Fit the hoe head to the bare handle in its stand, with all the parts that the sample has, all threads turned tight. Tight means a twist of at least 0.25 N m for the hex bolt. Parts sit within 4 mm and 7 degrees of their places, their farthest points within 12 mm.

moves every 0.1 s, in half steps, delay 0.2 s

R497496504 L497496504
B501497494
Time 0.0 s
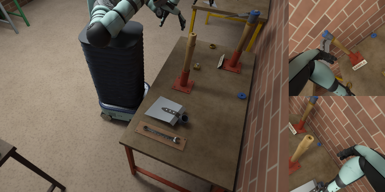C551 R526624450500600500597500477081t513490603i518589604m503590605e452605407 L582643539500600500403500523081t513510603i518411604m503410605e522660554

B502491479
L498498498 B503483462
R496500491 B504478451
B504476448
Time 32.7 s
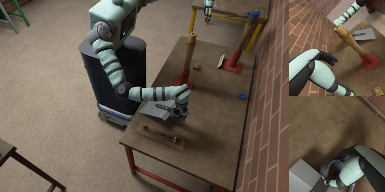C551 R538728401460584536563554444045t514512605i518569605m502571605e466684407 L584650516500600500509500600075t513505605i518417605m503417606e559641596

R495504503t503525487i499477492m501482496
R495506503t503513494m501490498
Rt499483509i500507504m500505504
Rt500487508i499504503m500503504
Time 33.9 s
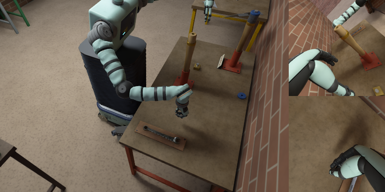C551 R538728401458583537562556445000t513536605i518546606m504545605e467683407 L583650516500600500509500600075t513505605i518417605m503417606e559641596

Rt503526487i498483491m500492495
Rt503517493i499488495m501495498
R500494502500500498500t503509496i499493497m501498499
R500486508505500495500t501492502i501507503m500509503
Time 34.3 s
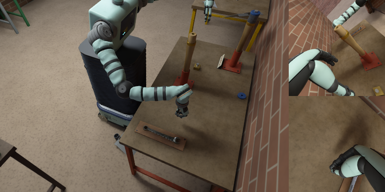C551 R538728401458583537562556445000t511543602i519541604m502542604e467683407 L583650516500600500509500600075t513505605i518417605m503417606e559641596

R502478519512498492500t500465504i502529504m499528504
R507468528519498485500t499451501i500543500m498544501
R512460535524498482500t500456498i499537497m500536498
R513454539526496481500i498522495
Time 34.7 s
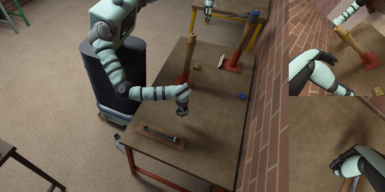C551 R539725404462582542565556449022t511525606i521558609m502560608e466684406 L583650516500600500509500600075t513505605i518417605m503417606e559641596

R512452541529496477500t501489497
R512454541531496478500t501496499m501503499
R512454541531496479500t501499500i499504499m501501500
R512454543531498479500
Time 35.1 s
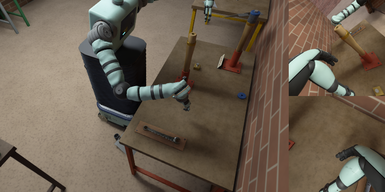C551 R542716413473577558575554463081t512491603i519585606m503588605e463685406 L583650516500600500509500600075t513505605i518417605m503417606e559641596

R512454543531498478500
R514452542529496477500
R514454542529496479500e508522520
R512456543531496479500e510524524
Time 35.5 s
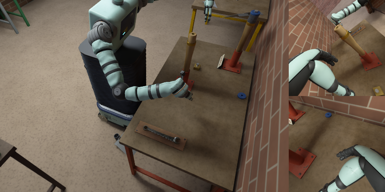C551 R546706423483565574584548477081t513490603i518588605m503589606e463688408 L583650516500600500509500600075t513505605i518417605m503417606e559641596

R512454543531498478500
R514454542529498477500
R514456543529496479500
R514456543531496479500
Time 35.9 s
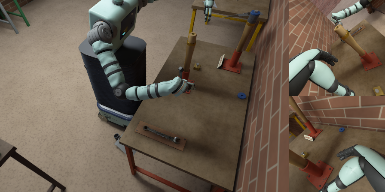C551 R549695433491549587592537489081t513490603i518588605m503589606e464693412 L583650516500600500509500600075t513505605i518417605m503417606e559641596

R514456543531496478500
R514454543529498477500
R514456543529498479500e524524543
R514458543529496479500
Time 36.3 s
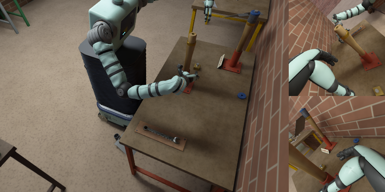C551 R553685443495529595597523498081t513490603i518588604m503589606e467697419 L583650516500600500509500600075t513505605i518417605m503417606e559641596

R512458541529496479500
R512464535524498482500
R509472528519498485500
R504478519514498491500
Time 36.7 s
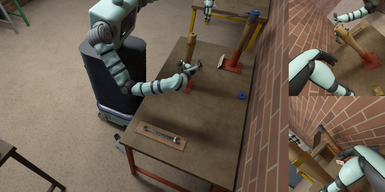C551 R556677451495511599600509504081t513490603i518588605m503589606e470701426 L583650516500600500509500600075t513505605i518417605m503417606e559641596

R502484513509500494500
hold
R498496502
hold
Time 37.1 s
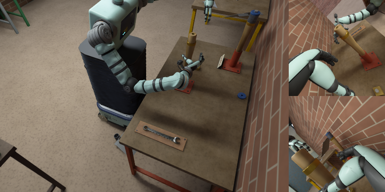C551 R558672456495500600600500505081t513490603i518588604m503589606e473703432 L584650516500600500509500600075t513505605i518417605m503417606e559641596

hold
R497496516t500507501i500495501m500497500
R495496534t500509501i500494501m500496500
R495498544i500494501m500496500
R496498552t500506500i500495500m500496500
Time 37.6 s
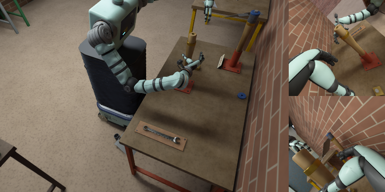C551 R558672458495500600600500505080t513494604i518585605m503587606e472704433 L584650516500600500509500600075t513505605i518417605m503417606e559641596

R496496554t500505500m500496500
R496498554t500506500i500497500m500496500e498506512
R496498552t500506500i500496500m500495500e498504508
R495496546t500506500m500495500e499504506
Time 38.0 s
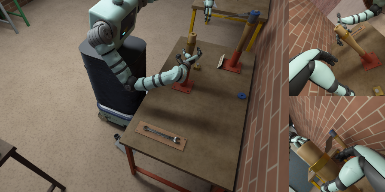C551 R557672470495500600600500505066t513502604i518579606m503582605e471707438 L584650516500600500509500600075t513505605i518417605m503417606e559641596

R497496536t500505500i500497500m500495500e500502502
R497498526t500505500i500497500m500495500e500498498
Rt500504500i500497500m500495500
Rt500504500i500497500m500495500
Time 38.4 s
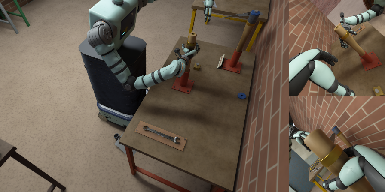C551 R557672479495500600600500505055t513508604i517575606m504576605e471708438 L584650516500600500509500600075t513505605i518417605m503417606e559641596

R498498500t500504500i500496500m500495500
Rm500495500
Rt500503500i500496500m500495500
R496496499t500503500i500496500m500495500
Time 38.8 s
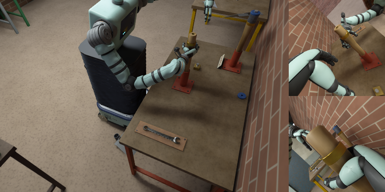C551 R557672480495500600600500505045t513513604i517571606m504570605e470707438 L583650516500600500509500600075t513505605i518417605m503417606e559641596

Rt500503500i500496500m500495500
Rt500503500i500495500m500495500
Rt500503500i500495500m500495500
Rt500503500i500494500m500494500
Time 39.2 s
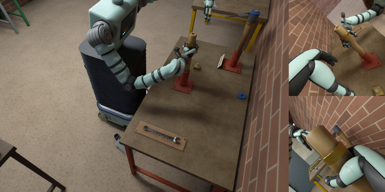C551 R557672480495500600600500505037t513516604i517566606m504564606e470708438 L584650516500600500509500600075t513505605i518417605m503417606e559641596

Rt500504500i500499500m500494500
Rt500504500m500494500
Rt500504500m500494500
Rt500504500m500494500
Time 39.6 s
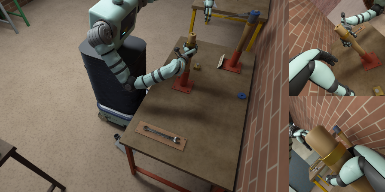C551 R557672480495500600600500505028t513519604i517562606m504558606e470707438 L584650516500600500509500600075t513505605i518417605m503417606e559641596

Rt500504500m500494500
Rt500499500m500494500
Rm500494500
Rm500494500
